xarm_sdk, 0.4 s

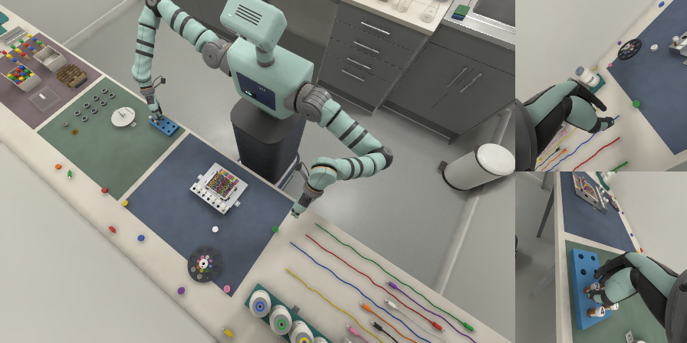R 359 -423 55, 0 1 -100, 70 71 0, 21, tips 13 22 105, 20 56 105, 5 57 105. L 403 397 191, 0 0 -100, -100 -9 0, 7, tips 13 -25 104, 13 -53 106, 6 -37 62. Base. Camera 629 411 1012, -30 -24 -92, -59 81 -2
right.set_servo_cartesian([359.5, -422.6, 55.2, 179.7, -0.2, 135.4])
right.set_gripper_position(225)
right.move_thumb(12.9, 22.3, 104.6)
right.move_index(19.9, 55.9, 105.1)
right.move_middle(5.1, 56.6, 105.1)
left.set_servo_cartesian([402.7, 397.3, 191.3, -180.0, -0.2, -85.1])
left.set_gripper_position(77)
left.move_thumb(12.6, -25.2, 104.3)
left.move_index(12.7, -53.4, 105.5)
left.move_middle(5.6, -36.7, 62.5)
base.move(0.0, 0.0, 0.0)

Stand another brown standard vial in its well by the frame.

right.set_servo_cartesian([359.5, -422.8, 50.4, 180.1, 0.1, 135.4])
right.set_gripper_position(186)
right.move_thumb(12.9, 26.3, 104.6)
right.move_index(19.9, 53.9, 105.1)
right.move_middle(5.1, 54.6, 105.1)
left.set_servo_cartesian([402.6, 397.7, 191.2, -179.9, -0.2, -85.1])
left.set_gripper_position(78)
left.move_index(12.4, -53.3, 105.5)
left.move_middle(5.6, -36.8, 62.6)
base.move(0.0, 0.1, 0.0)
